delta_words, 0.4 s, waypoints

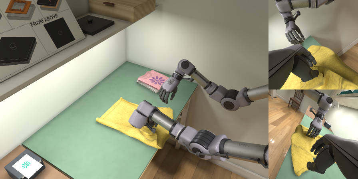R 215 840 987, -5 100 -4, -76 -7 -64, 33, tips 15 23 124, 23 71 125, 5 71 125, -13 72 121, -33 72 109. L 115 904 827, 11 98 17, -55 21 -81, 18, tips 15 -30 124, 22 -63 125, 5 -63 125, -12 -63 122, -32 -64 110. Base. Camera 938, 0 61 79, 100 -1 0

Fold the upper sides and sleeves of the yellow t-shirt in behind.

R near 1 tipaway 0 close 1t500500500i500501501m500500500r499501500l500500500 L up 19 tipright 1 open 17t500508500i501492500m500491500r499492500l499492500 B500500500
